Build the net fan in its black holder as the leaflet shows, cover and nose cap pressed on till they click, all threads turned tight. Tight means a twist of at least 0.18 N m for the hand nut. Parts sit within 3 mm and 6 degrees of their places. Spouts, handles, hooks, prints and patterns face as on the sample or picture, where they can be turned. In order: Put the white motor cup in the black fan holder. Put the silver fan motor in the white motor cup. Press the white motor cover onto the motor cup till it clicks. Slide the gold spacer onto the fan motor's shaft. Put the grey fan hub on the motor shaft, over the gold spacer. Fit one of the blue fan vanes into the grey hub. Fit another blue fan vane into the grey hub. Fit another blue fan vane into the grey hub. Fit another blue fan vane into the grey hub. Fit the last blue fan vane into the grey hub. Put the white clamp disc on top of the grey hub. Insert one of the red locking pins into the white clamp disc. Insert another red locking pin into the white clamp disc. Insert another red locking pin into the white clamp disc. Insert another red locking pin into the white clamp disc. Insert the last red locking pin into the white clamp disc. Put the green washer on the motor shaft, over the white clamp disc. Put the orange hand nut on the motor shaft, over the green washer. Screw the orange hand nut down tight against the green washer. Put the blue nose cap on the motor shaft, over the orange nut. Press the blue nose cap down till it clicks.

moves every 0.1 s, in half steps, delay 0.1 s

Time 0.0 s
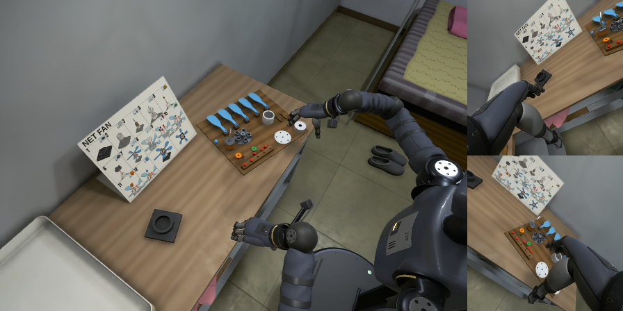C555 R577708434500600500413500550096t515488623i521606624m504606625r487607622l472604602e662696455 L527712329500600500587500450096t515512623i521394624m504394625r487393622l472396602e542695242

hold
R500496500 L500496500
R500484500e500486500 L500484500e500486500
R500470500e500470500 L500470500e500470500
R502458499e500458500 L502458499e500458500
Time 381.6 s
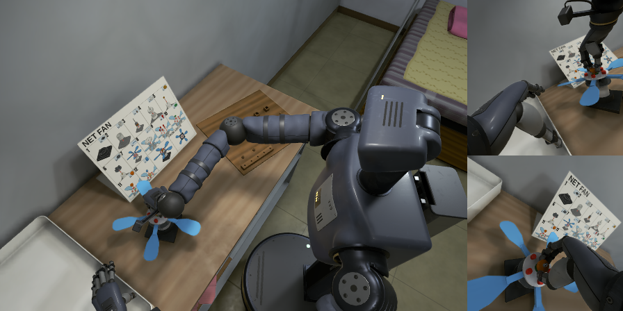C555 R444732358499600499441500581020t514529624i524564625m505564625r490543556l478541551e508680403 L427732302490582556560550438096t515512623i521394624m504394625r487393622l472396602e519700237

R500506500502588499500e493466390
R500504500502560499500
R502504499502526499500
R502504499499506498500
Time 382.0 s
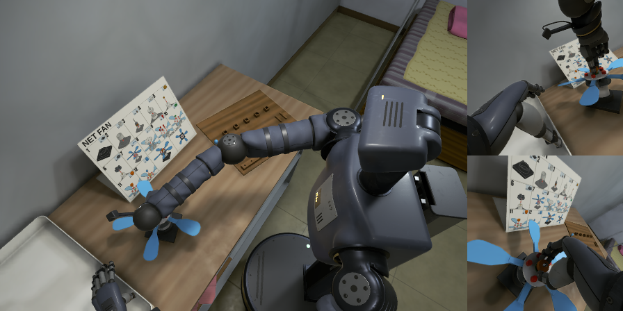C555 R444732358499600500498500600020t514529624i525564625m505564625r490543556l478541551e507675383 L427732302490582556560550438096t515512623i521394624m504394625r488393622l472396602e519700237

hold
hold
hold
R500500500t503514496i498493498m500493497
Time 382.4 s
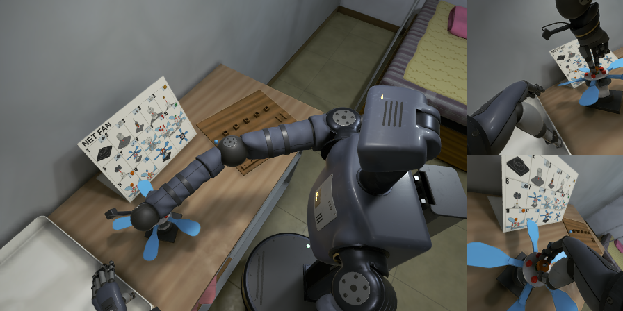C555 R444732358500600500500500600020t514529624i525564625m505564625r490543556l478541551e507675382 L427732302490582556560550437096t515512623i521394624m504394625r488393622l472396602e519700237

R500494500t500502500i500499500m500499500
R502494499500490500500t500499500i500501500m500501500
R502496499500476500500t500498500i500502500m500502500
R501498502500448500500t500497500i500503500m500503500
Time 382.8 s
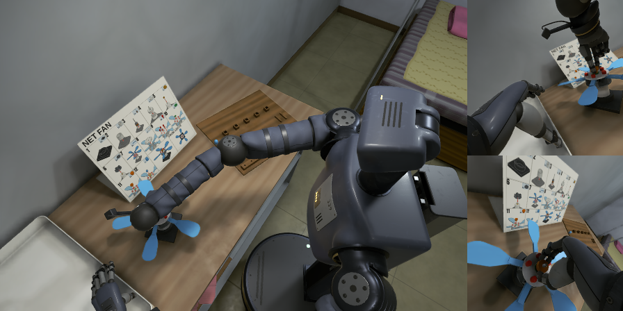C555 R444732358500600500497500600023t514527624i525565625m505565625r490543556l478541551e507674384 L426732302490582556560550438096t515512623i521394624m504394625r487393622l472396602e519700237

R501498502500418500500t500495500i500505500m500505500r500499501l500499501e495492591
R501500502500402500500i500505500m501505500r500498504l500499504
R503500501500398500500i499503500m501503500l500499503
R503500501500398500500r500499506l501499506e513478600
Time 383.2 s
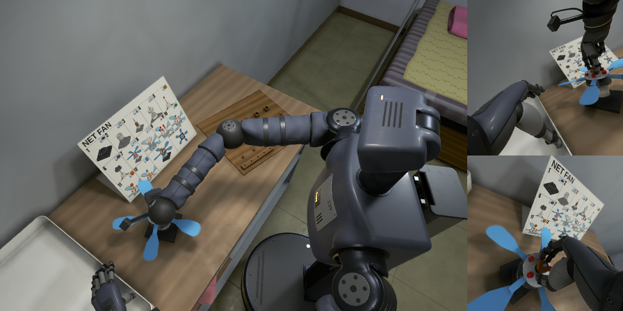C555 R444732358500600500447500585033t514523624i525570625m505571625r490542558l478541553e506673401 L426732302490582556560550438096t515512623i521394624m504394625r487393622l472396602e519700237

R503500501500398500500l501499504
R503500501499398498500r500500504l501499504
R503498501499398498500e528488582
R501498502498396501500r500500502
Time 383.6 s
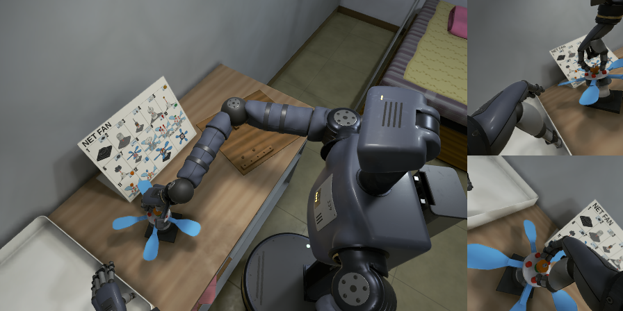C555 R445732358500600501403500526035t514522624i524571625m506572625r490541564l479539558e510670421 L426732302490582556560550438096t515512623i521394624m504394625r487393622l472396602e519700237

R500500500498400501500e521480552
R498498501498436501500
R496496500498476501500
hold
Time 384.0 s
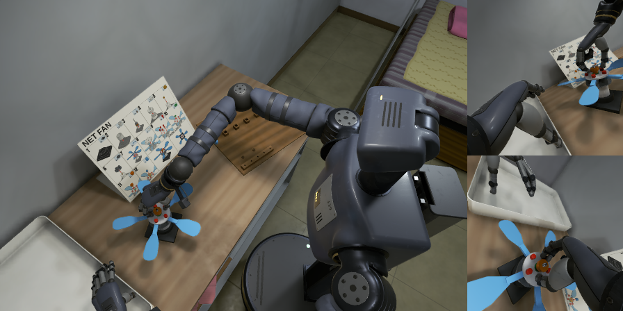C555 R445732359499600501407500462035t514522624i524571625m506572625r490541566l479539559e514666432 L426732302490582556560550438096t515512623i521394624m504394625r487393622l472396602e519700236

hold
Rt501503500i500498500m500496500
Rt501510500i500490500m500495500
R500502500t500505500m500495500
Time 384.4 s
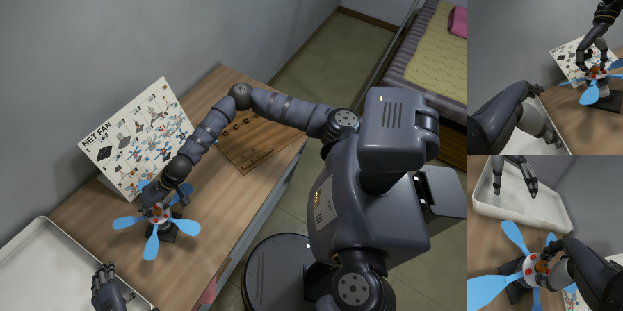C555 R445731359499600500408499460034t515523624i524571625m506571625r490541566l479539559e514666432 L426732302490582556560550438096t515512623i521394624m504394625r487393622l472396602e519700236

Rt500504500i500496500m500495500
Rt500499500i500502500m500495500
Rt501508498i499496499m500497499
Rt502517495i499492498m500495497r500500497l500500497
Rm500495497l501500497
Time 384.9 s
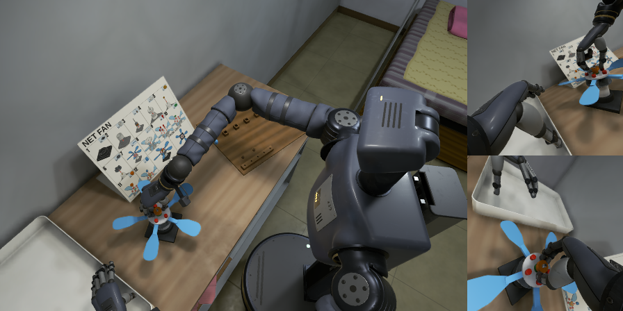C555 R445732359499600500408499461023t515527624i524565625m506565626r490541566l479539559e514666432 L426732302490582556560550438096t515512623i521394624m504394625r487393622l472396602e519700236

Rt502517495i499491498m500493497r500500497
R500502500500504500500r500500497l501501497
R500504500500514500500
R500508500499548498500r500500497l500500498e495528482
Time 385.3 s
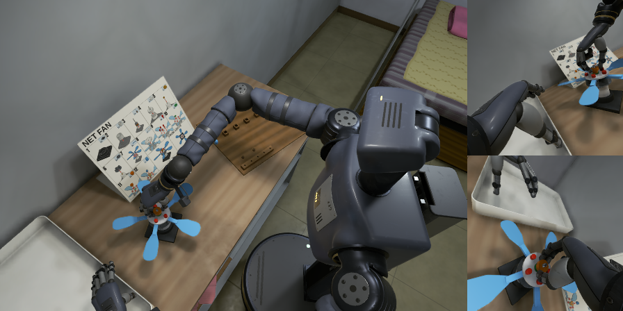C555 R445732359499600500408499462021t515529624i524564626m506565625r490540562l479539556e514667432 L426732302490582556560550438096t515512623i521394624m504394625r487393622l472396602e519700236

R500510500499582498500t502518495i498490497m500492497r500501497l500500498
R499510498500602500500t503520493i498489496m500491496l500500498
R499508498502608499500t504523492i498488496m499490496r500501498l500501498e473520419
R499508498502608499500i498489496r499501498e473516408
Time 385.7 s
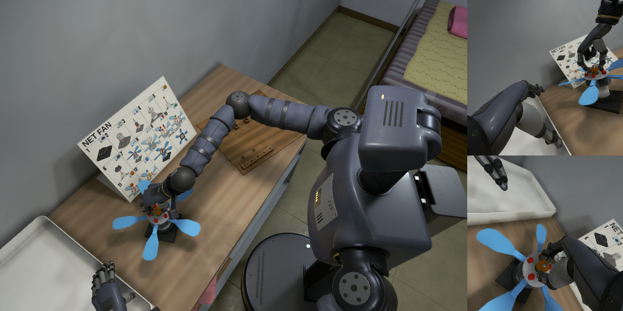C555 R445732359500600499400500501020t514529624i524564625m506565625r490541559l479540553e512672425 L427732302490582556560550437096t515512623i521394624m504394625r487393622l472396602e519700237

R500508500502606499500l500501499e475510398
R500508500502606499500r500501499l500501499e479504393
R500508500502606499500
R500506500502600499500
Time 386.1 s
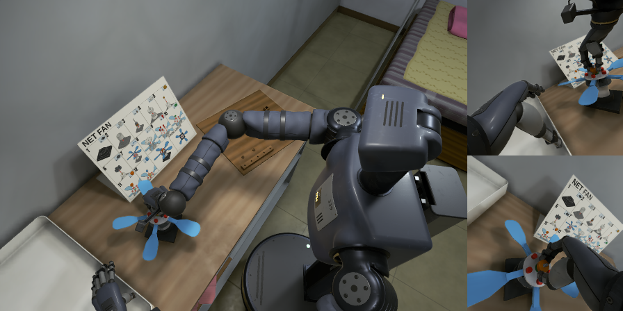C555 R445732358499600499436500577020t513529624i524563625m506565625r490542557l478541551e506673405 L427732302490582556560550438096t515512623i521394624m504394625r488393622l472396602e519700237

R500508500501592497500e505508391
R501508502499572498500e504494410
R503506501500538500500t507523492e503494451
hold
